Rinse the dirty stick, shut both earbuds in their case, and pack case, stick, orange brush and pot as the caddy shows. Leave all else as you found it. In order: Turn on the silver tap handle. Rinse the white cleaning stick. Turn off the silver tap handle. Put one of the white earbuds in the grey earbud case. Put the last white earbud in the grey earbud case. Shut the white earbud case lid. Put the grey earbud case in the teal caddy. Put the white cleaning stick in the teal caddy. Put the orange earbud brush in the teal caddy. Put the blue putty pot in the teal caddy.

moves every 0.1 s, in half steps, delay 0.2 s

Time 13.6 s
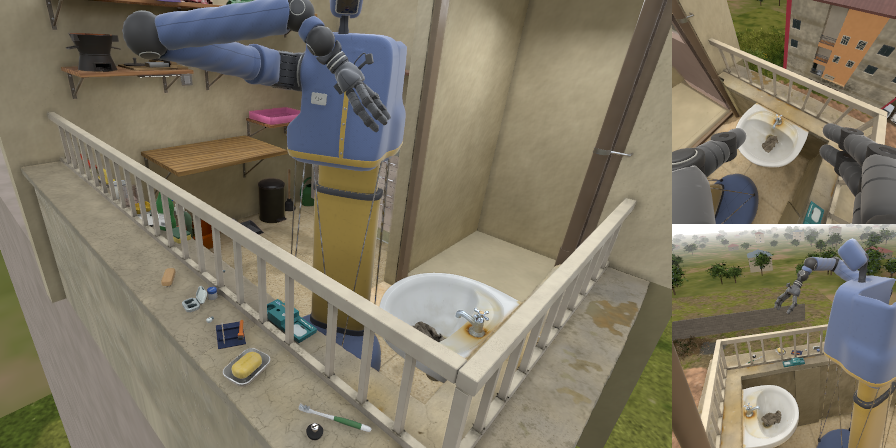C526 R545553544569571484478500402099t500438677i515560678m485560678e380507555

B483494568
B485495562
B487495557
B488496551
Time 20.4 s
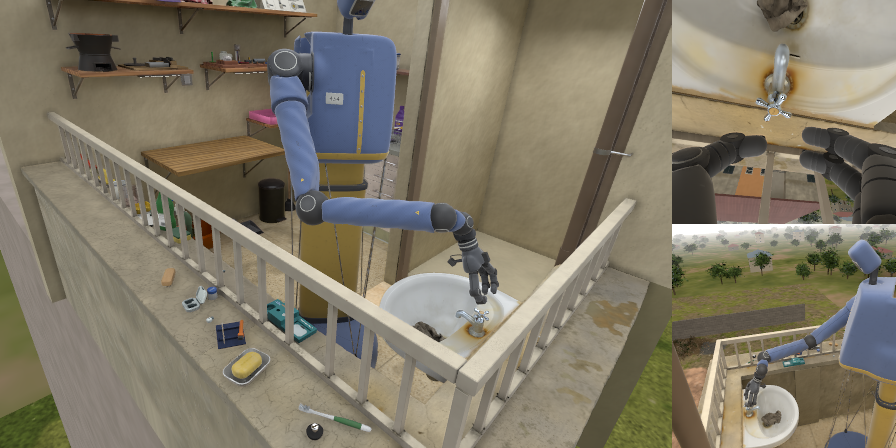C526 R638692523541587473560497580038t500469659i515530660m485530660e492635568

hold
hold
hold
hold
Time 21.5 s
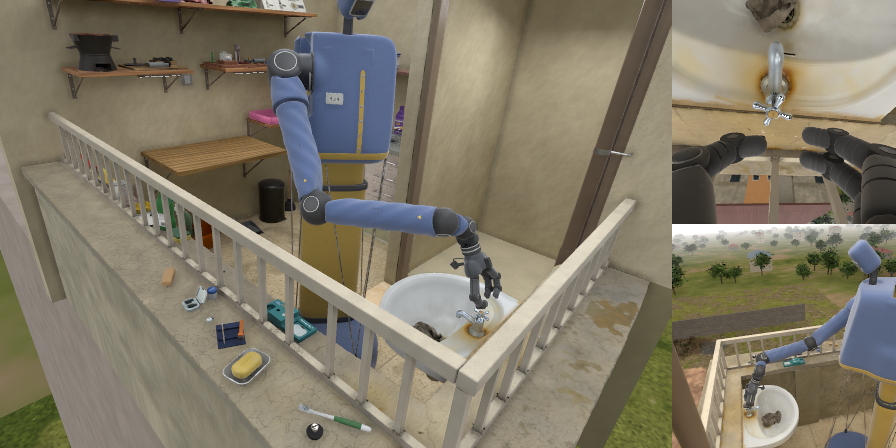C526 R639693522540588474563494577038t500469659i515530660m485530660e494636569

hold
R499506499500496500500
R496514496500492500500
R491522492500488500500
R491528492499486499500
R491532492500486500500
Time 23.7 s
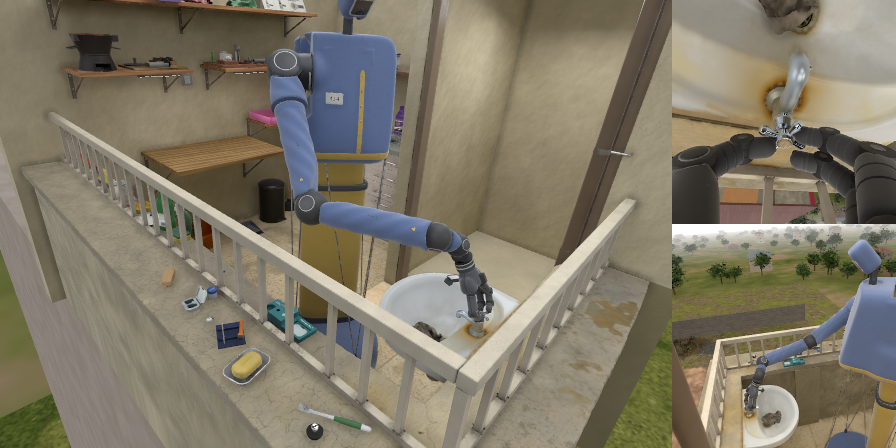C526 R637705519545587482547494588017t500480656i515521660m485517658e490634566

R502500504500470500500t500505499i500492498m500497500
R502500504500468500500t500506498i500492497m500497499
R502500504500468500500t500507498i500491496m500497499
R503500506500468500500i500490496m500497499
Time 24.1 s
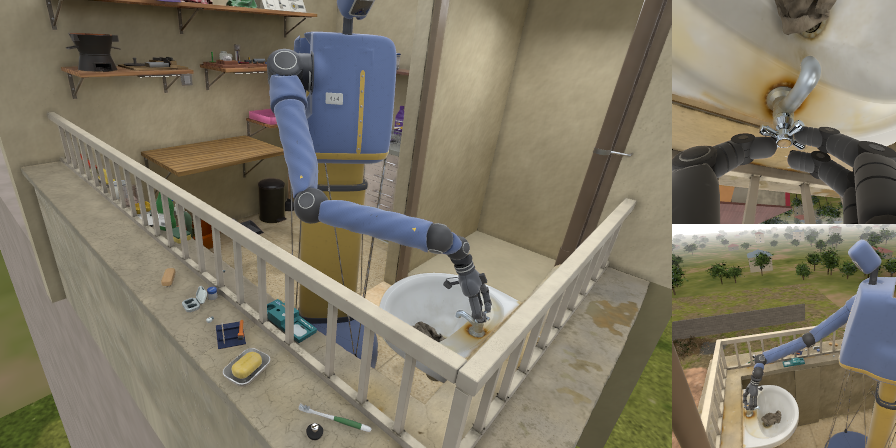C526 R637705519548587490530495595014t500480657i515521660m485514658e490630562

R502500507500468500500t500507497
R502500507500468500500t500506498i500491497m500499500
R502502507501470501500t500505498i500493497m500501500
R502502507501470501500t500504499i500494498m500502501
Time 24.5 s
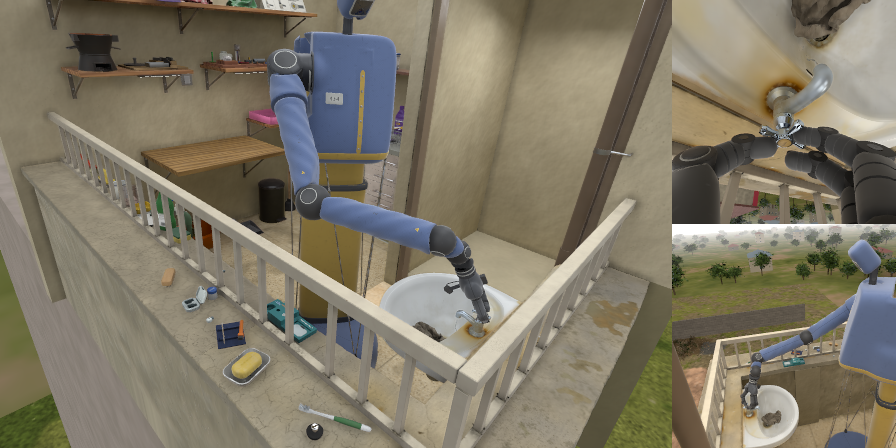C526 R637705520549587501508495600012t500481657i515519660m485512657e492625558

R502502507500468500500t500503499i500496498m500503501
R502502507500468500500t500503500m500503502
R502502507500468500500t500502500
R502502507501468501500
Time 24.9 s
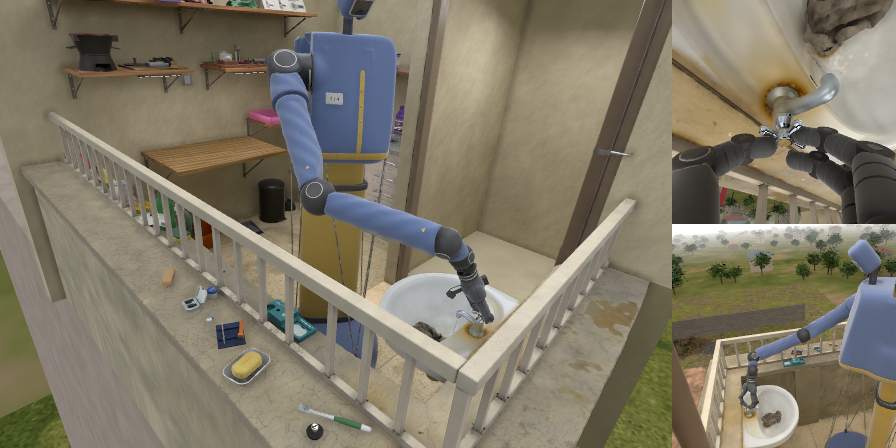C526 R637705520547587513483495598014t500480657i515519660m485515659e497618554

R502502507501468501500i500497499
R502502507499470501500t500503500
R502502507499470501500i500496498
R500502508500470500500t500504500
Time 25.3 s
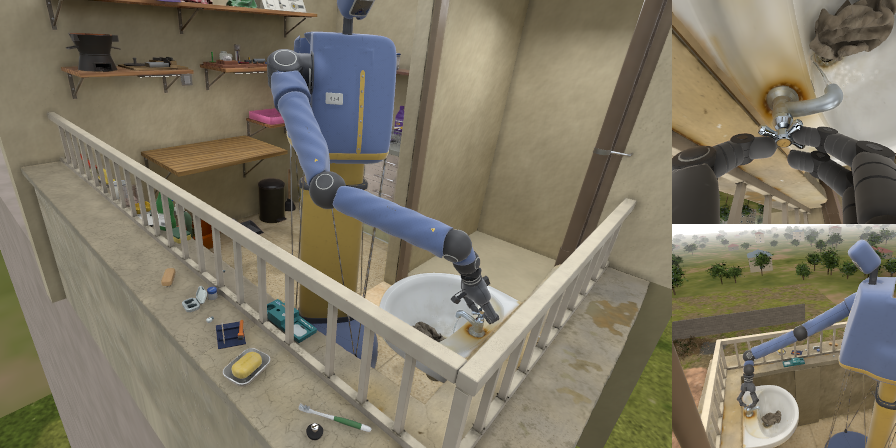C526 R636705521544587522464495593015t500480657i515519660m485515659e504611552

R500502508500476500500m500499499
R502502507500482503500
R502502507500490503500
Ri500495498
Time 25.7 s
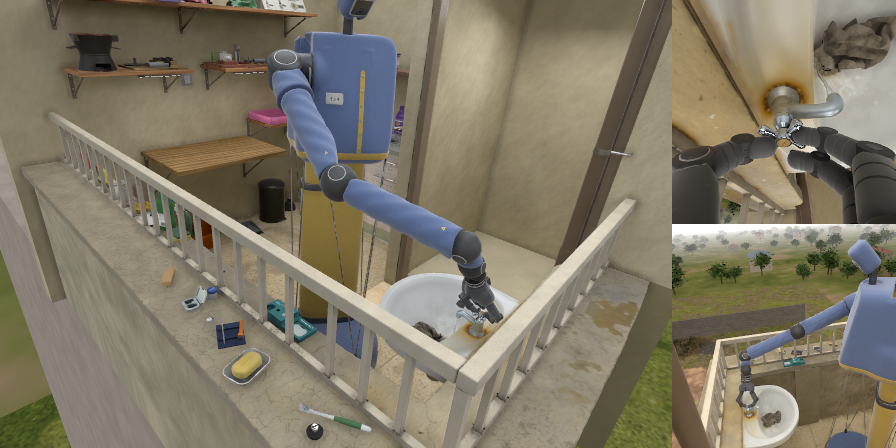C526 R636705521539587529448495586014t500480657i515519660m485515659e513604552

R500502508500498500500
hold
hold
hold
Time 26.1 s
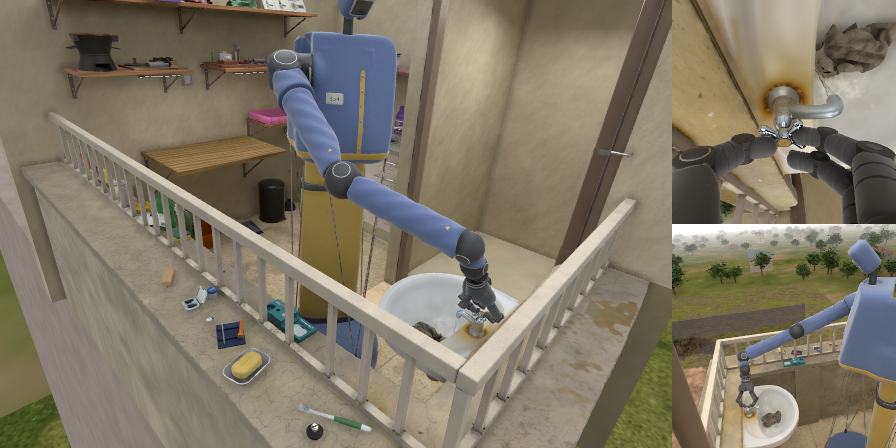C526 R636705521539587530447495585014t500480657i515519660m485515658e514603552

hold
hold
hold
hold
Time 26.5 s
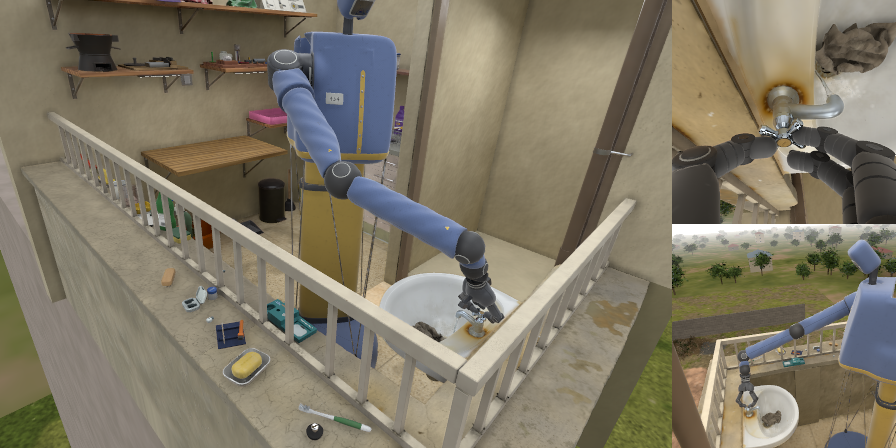C526 R636705521538587530447495585014t500480657i515519660m485515658e514603552

hold
hold
hold
hold
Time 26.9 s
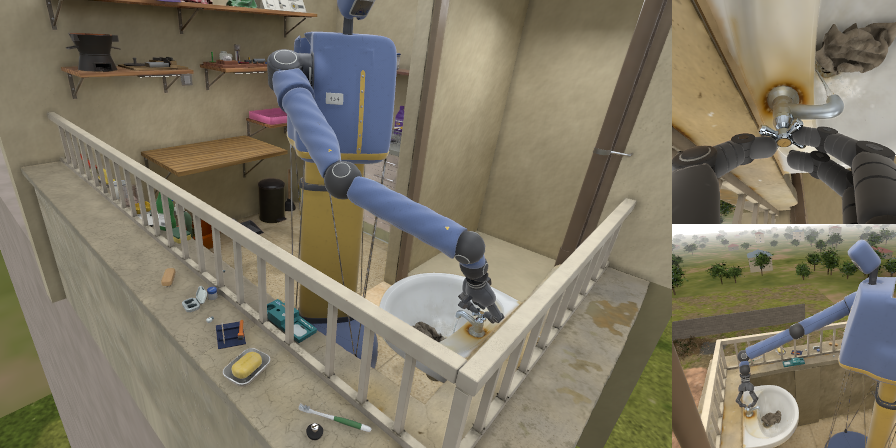C526 R636705521538587530447495585014t500480657i515519660m485515658e514603552

hold
hold
hold
hold
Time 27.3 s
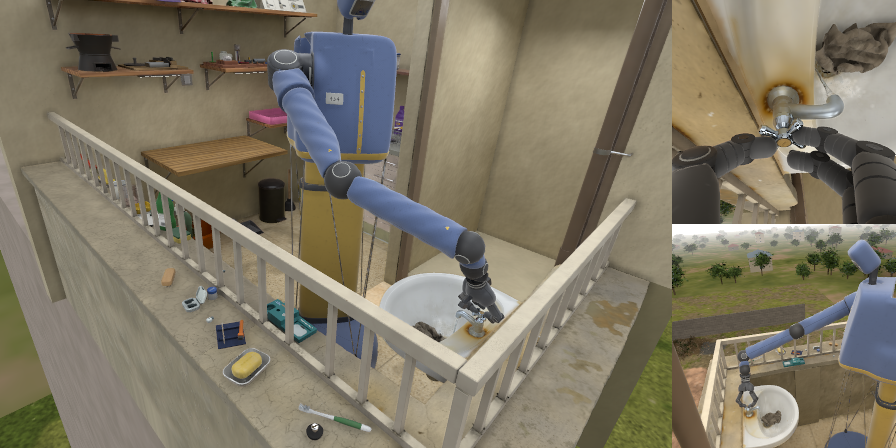C526 R636705521538587530447495585014t500480657i515519660m485515658e514603552

hold
hold
hold
hold
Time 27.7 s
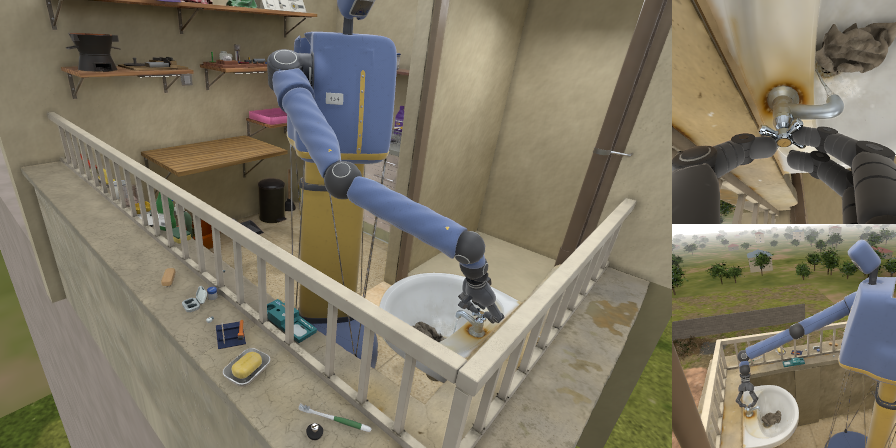C526 R636705521538587530447495585014t500480657i515519660m485515658e514603552

hold
hold
hold
hold
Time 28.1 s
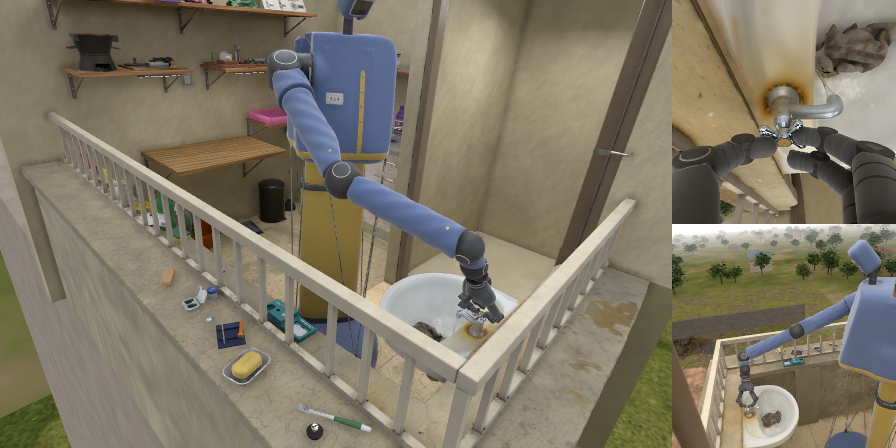C526 R636705521538587530447495585014t500480657i515519660m485515658e514603552

Rt500503500i500497499
Rt500501500i500499500
Rt500499500i500501500m500501500
Rt500498500i500502500m500502500
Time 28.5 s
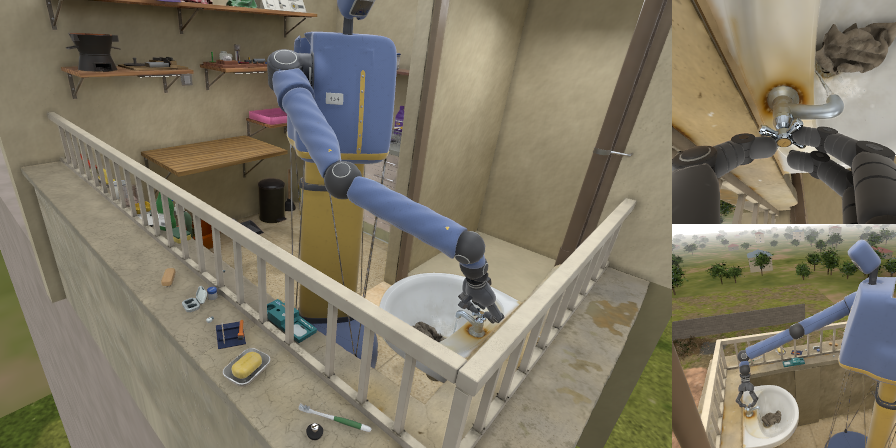C526 R636705521538587530447495585014t500480657i515519660m485515658e514603552

Rt500496500i500504500m500504500
Rt500495501i500505500m500505500
Rt500492502i500506500m500509501
Rt500491504m500508501
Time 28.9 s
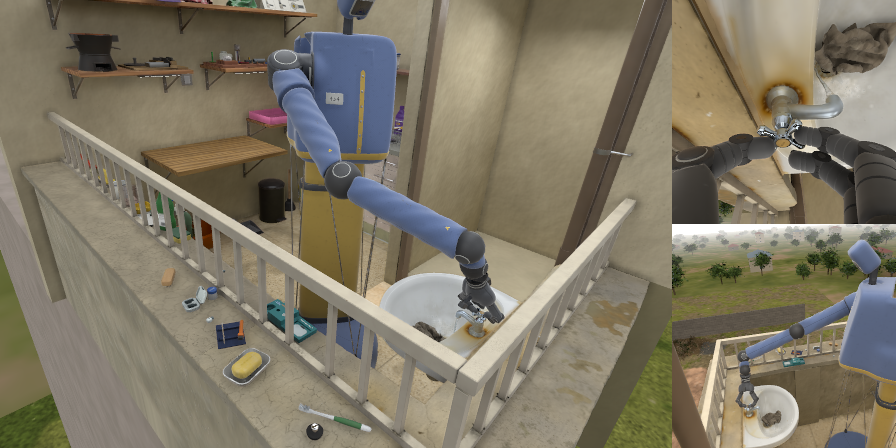C526 R636705522538587530447494585020t500477656i515522660m485518658e514603552

Rt500492504m500506501
Rt500499502m500503501
R499494501t500502500
R499486501t500503499
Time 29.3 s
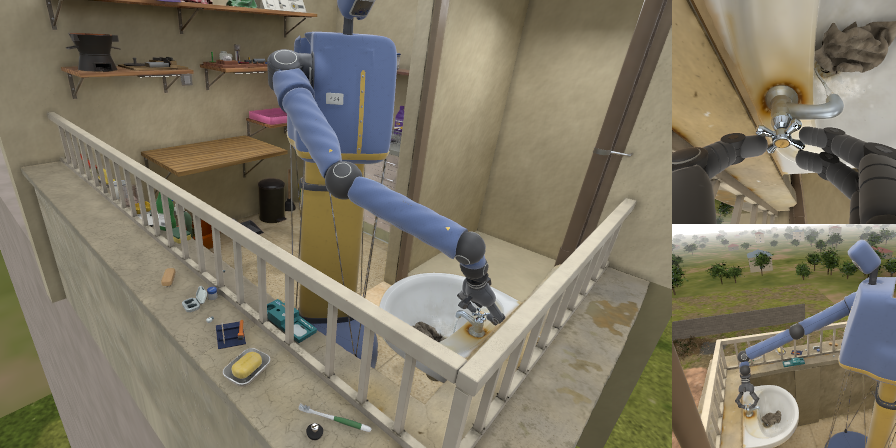C526 R637706522538587530447494584035t500469660i515526660m485526659e515603552

R499476501t500502499
R500460503
R500450503
R499446504
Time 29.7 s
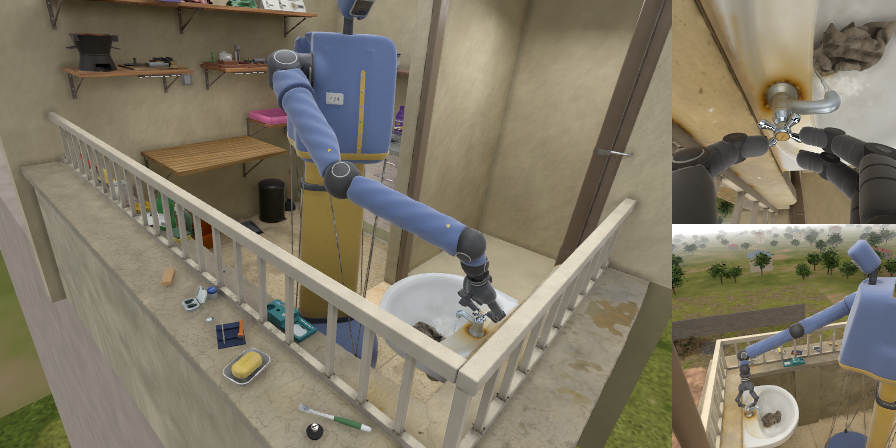C526 R637701522538588530447494585032t500472659i515527660m485526660e513602550

R497452503
R499470501
hold
hold
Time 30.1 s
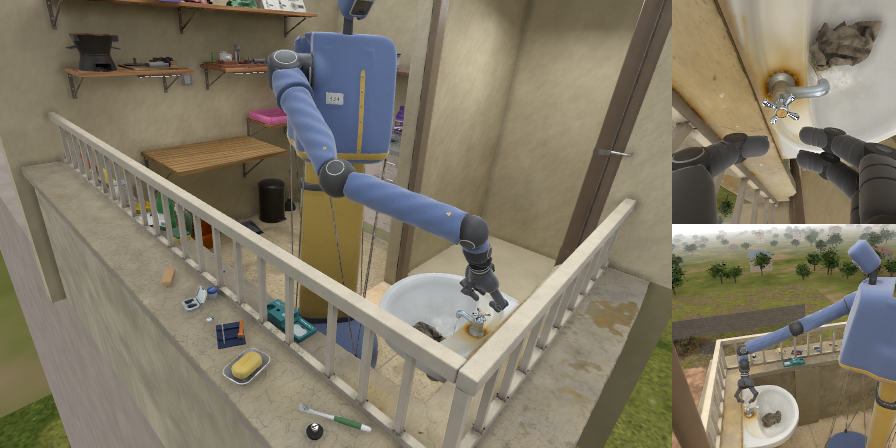C526 R636692522538588530447495585032t500472659i515527660m485526660e510600548

hold
hold
hold
hold
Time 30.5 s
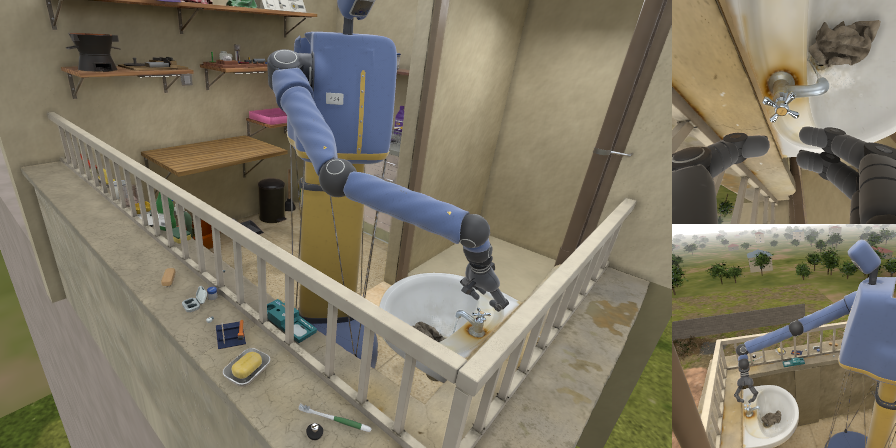C526 R636692522538587530447494585032t500472659i515527660m485526660e510600548

hold
R499498504
hold
hold
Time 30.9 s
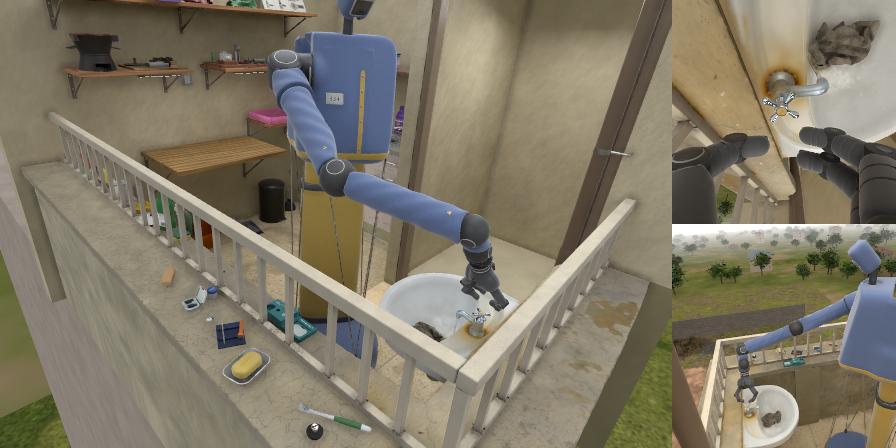C526 R636692522538587530447494585032t500472659i515527660m485526660e510600548

hold
hold
hold
hold
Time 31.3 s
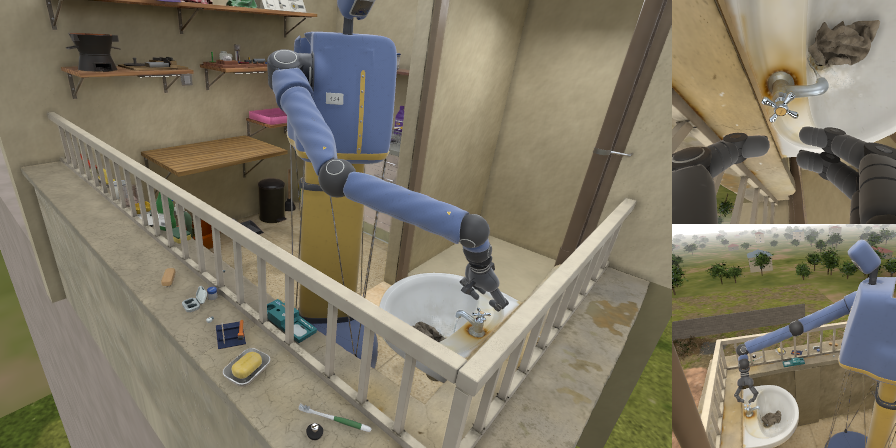C526 R636692522538587530447494585032t500472659i515527660m485526660e510600548

hold
hold
hold
hold
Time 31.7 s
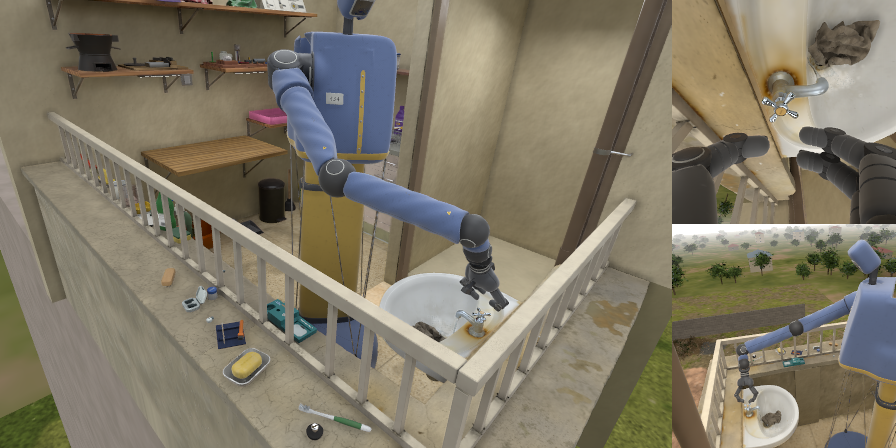C526 R636692522538587530447494585032t500472659i515527660m485526660e510600548

hold
hold
hold
hold
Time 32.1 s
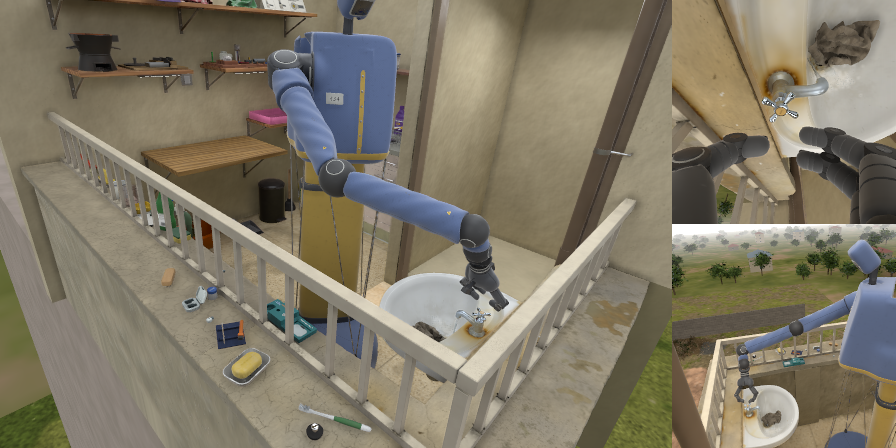C526 R636692522538587530447494585032t500472659i515527660m485526660e510600548

hold
hold
hold
hold
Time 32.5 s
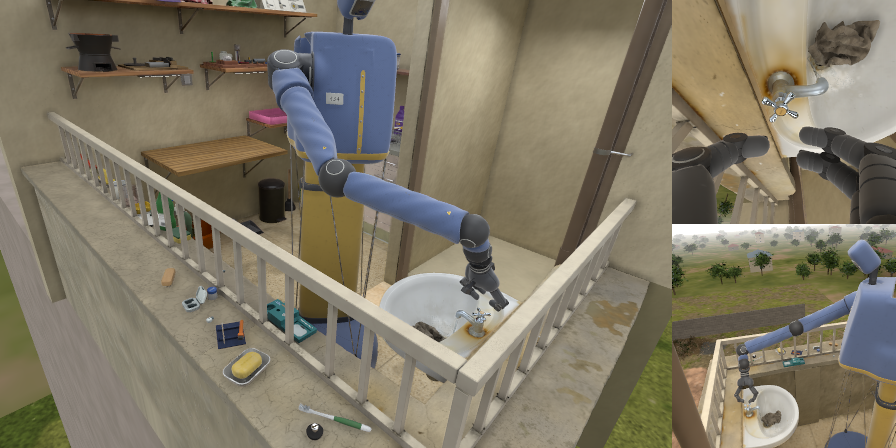C526 R636692522538587530447494585032t500472659i515527660m485526660e510600548

hold
hold
hold
hold
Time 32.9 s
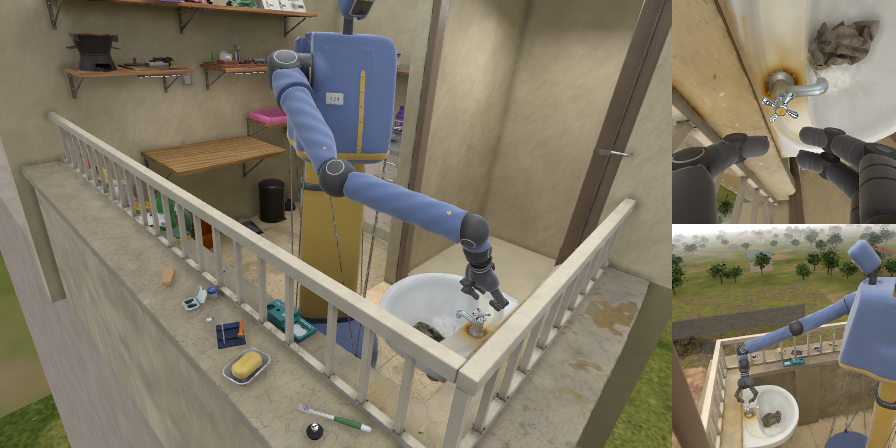C526 R636692522538587530447494585032t500472659i515527660m485526660e510600548

hold
hold
hold
hold
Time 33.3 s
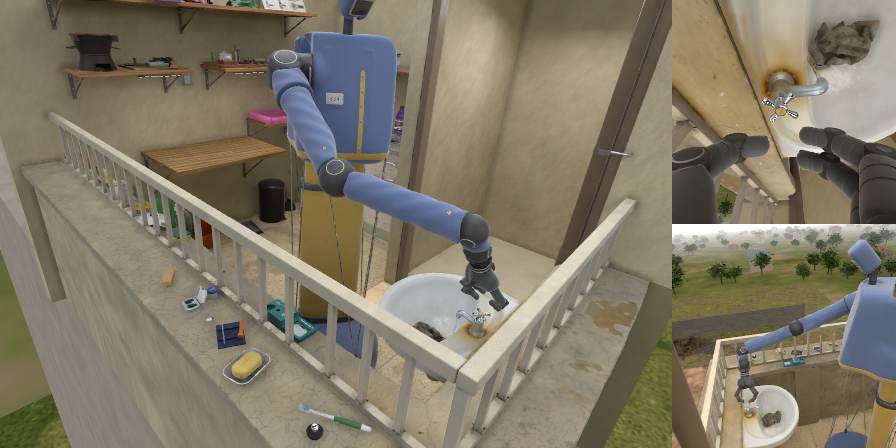C526 R636692522538587530447494585032t500472659i515527660m485526660e510600548

hold
hold
hold
hold
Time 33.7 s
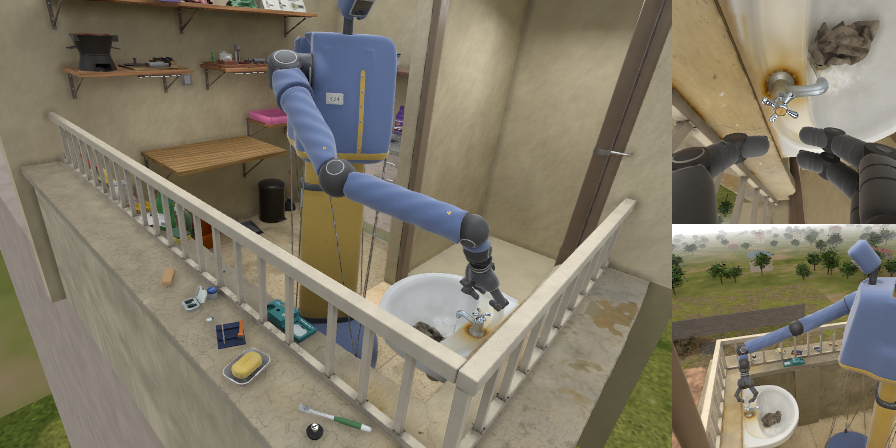C526 R636692522538587530447494585032t500472659i515527660m485526660e510600548

hold
hold
hold
R486478498492500500500t500502500i500497500m500498500
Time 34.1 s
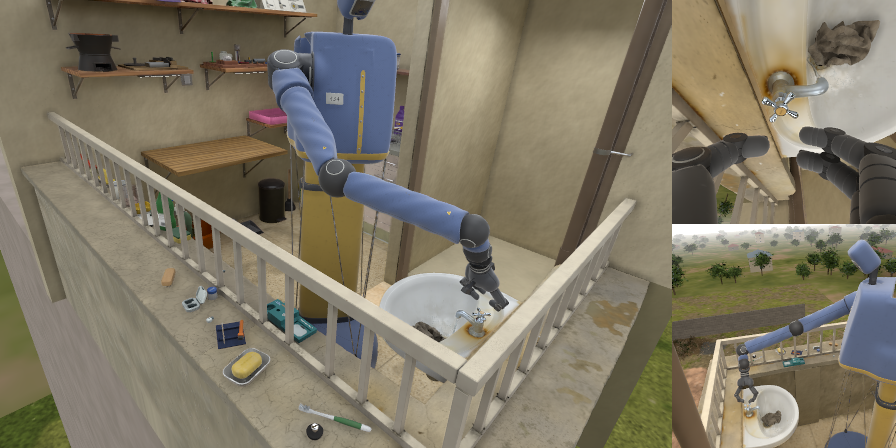C526 R636692522538587530447494585032t500472659i515527660m485526660e510600548

R472456495483498501500t500511500i500489500m500489500
R454438490473498499500t500512500i500488500m500488500
R444424489467496500500t500510500i500493500m500490500e410472456
R435418491465494503500t500501500i500494500e408454452
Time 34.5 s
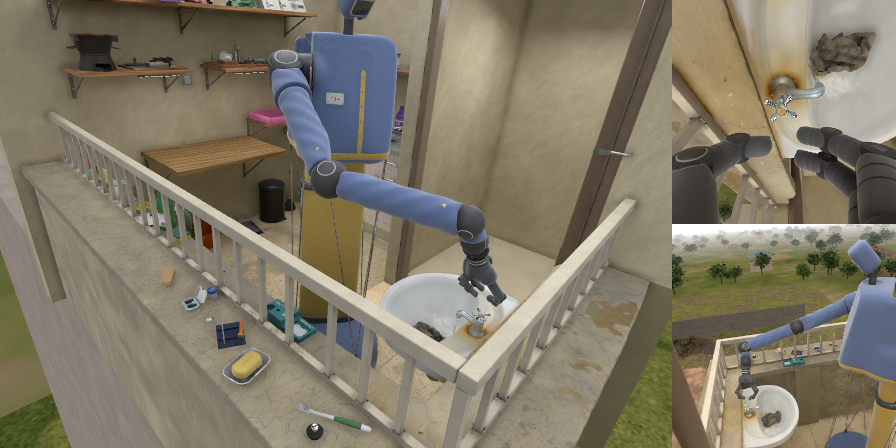C526 R631684520538591519446504584016t500480659i515519661m485518660e498601543

R433416495463494504500t500500499e418450456
R429418499465492505500t500501500e421430453
R426416499466492504500t500500499i500499499m500499499e424420456
R422420498468490505500t500503498i500497498m500497499e431428465
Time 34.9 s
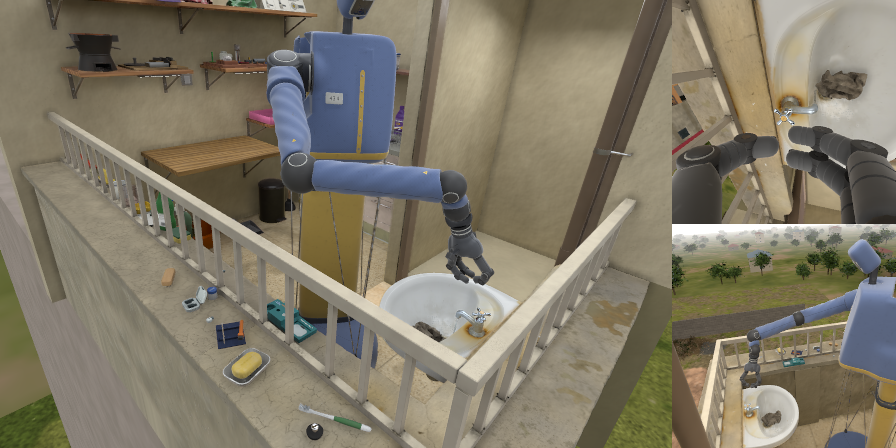C526 R616667518536593495442526577008t500483658i515513661m485514660e478589533

R419426498471490508500t500501500i500499500m500499500
R418430497472490509500t500503499i500498499m500498499
R416434495473490511500t500501501i500501501m500501501
R412436491476488511500
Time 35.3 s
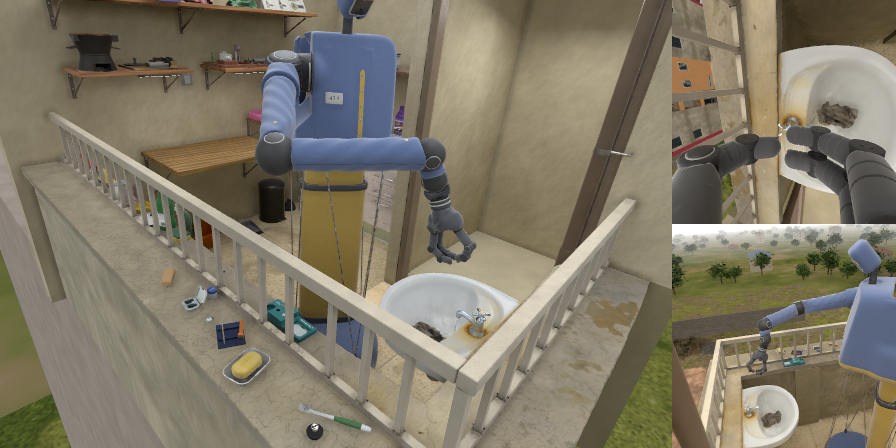C526 R598650517533591475436541565004t500485658i515512660m485512659e462575527

R410442487479488511500
R409448480480490509500i500501500e426420488
R410454479483492509500e422410490
R407456473485492510500e418398494
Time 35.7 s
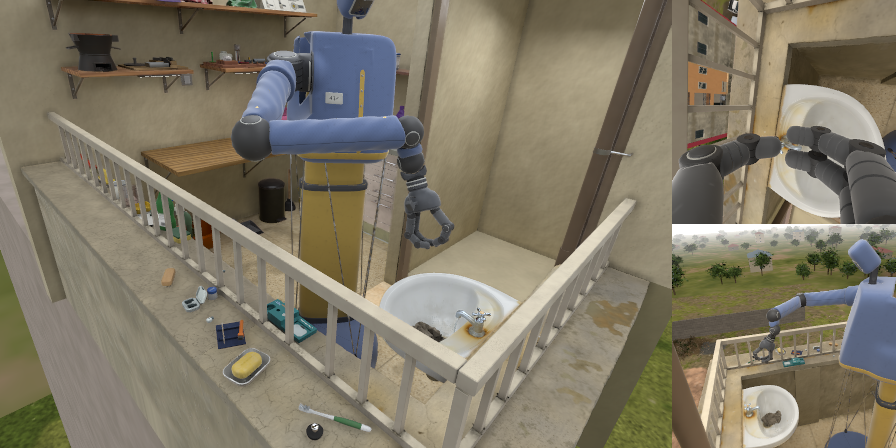C526 R578638513531587463429547552004t500486658i515512660m485513660e447561524

R407460470488492510500e419382501
R406462466490492510500e410400511
R403468466492492509500e399450517
R400472463492492509500e395480524
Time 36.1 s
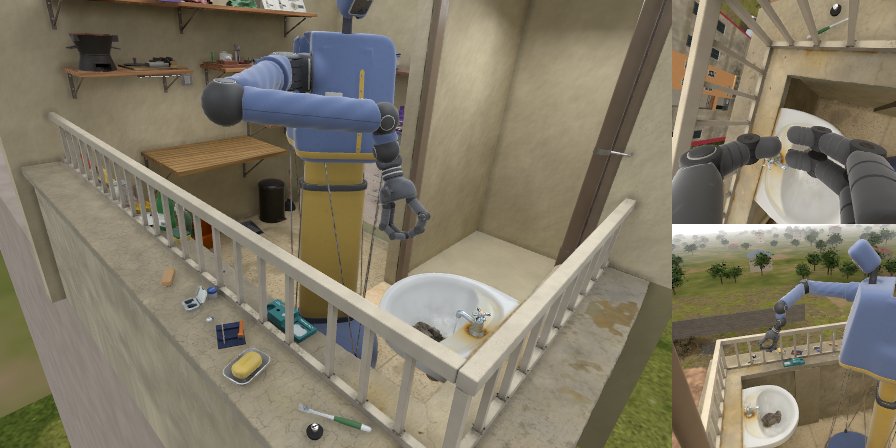C526 R557629506528585455423547542004t500486658i515513660m485513660e429538524

R398476462495492509500e393488532
R401474459496492507500e392486536
R403480461496490507500e391496540
R403484461496490507500e394496546
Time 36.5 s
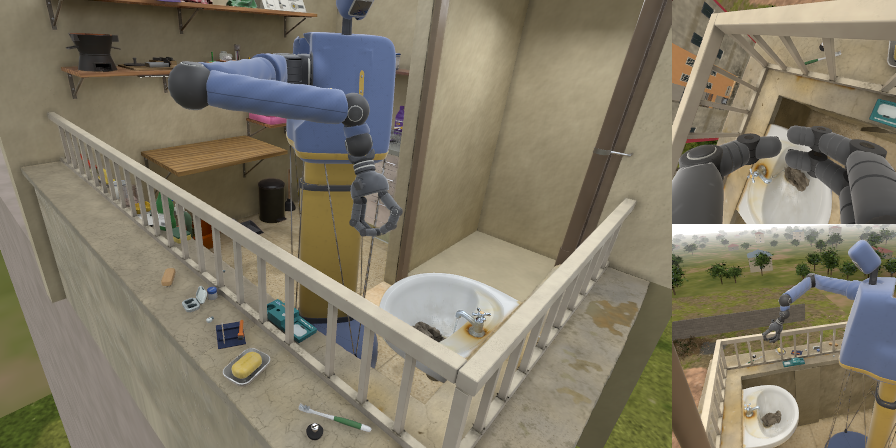C526 R532624497526584453417545534004t500486658i515513660m485513660e406534530

R401490462499492507500
R400490461499492507500
R400492461499490507500e404522555
R397500464500490508500
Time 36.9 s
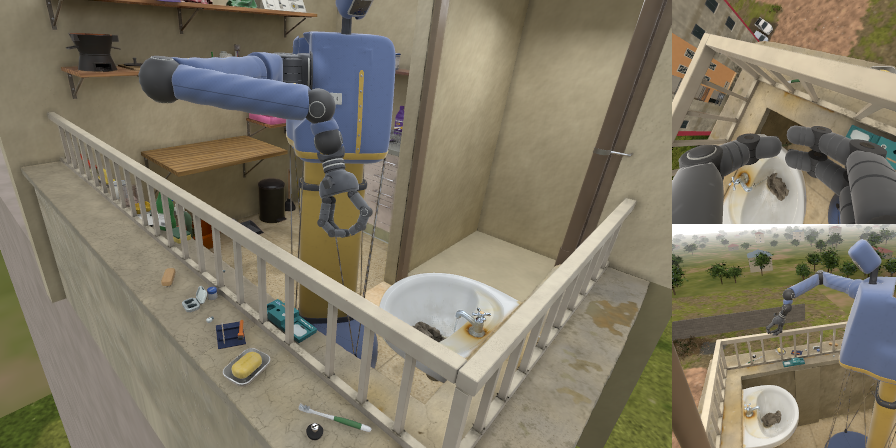C526 R512622489525585453413541528004t500486658i515513660m485513660e385533541

R397504466502490507500
R399508468502490507500
R397516472504488507500
R397524478506486508500
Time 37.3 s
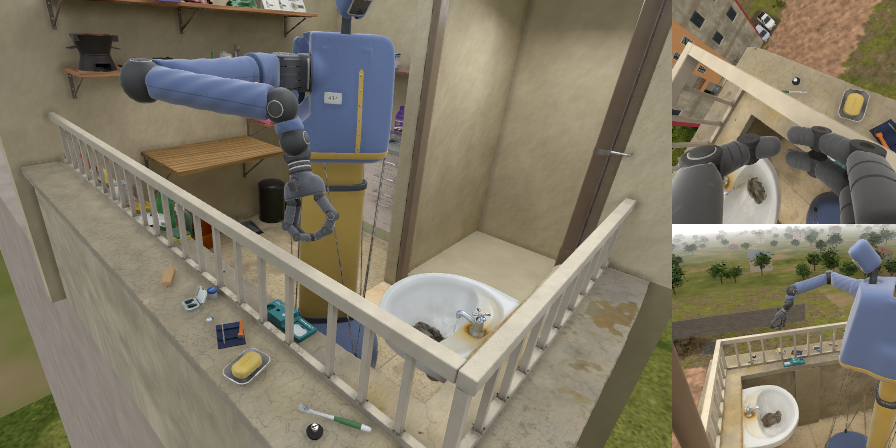C526 R487624480524587457409535521004t500486658i515513660m485513660e368536553

R400532483506486508500e444510551
R403542489506484508500e449508548
R408550496507484507500e459510544
R415560505510482507500
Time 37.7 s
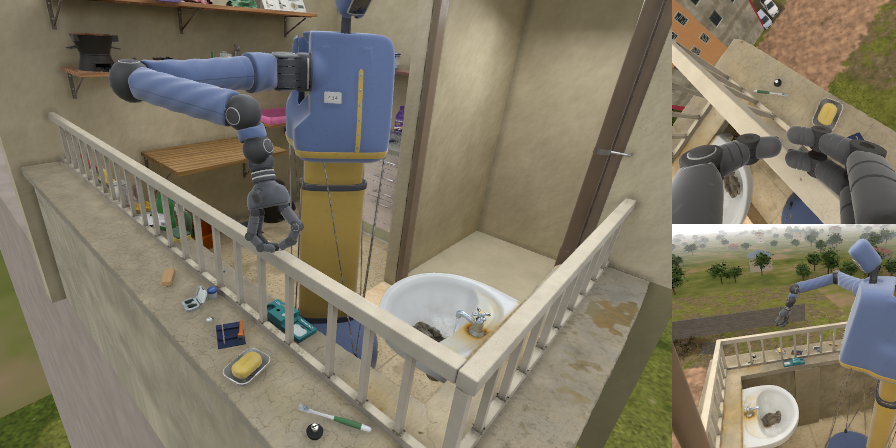C526 R467631477524590463405530513004t500486658i515513660m485513660e356538564

R421566511512482508500
R430576516512480508500
R438582522512480508500
R447588524512480508500
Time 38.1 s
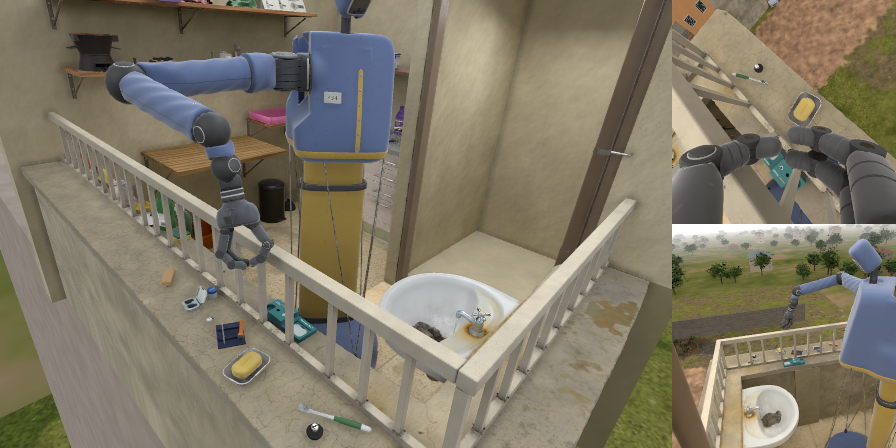C526 R449646478523594474403525501004t500486658i515513660m485513660e350542570

R451592526510480507500
R458596524511480505500e507528496
R464596524511480505500e518518481
R471600522513480507500e527518471
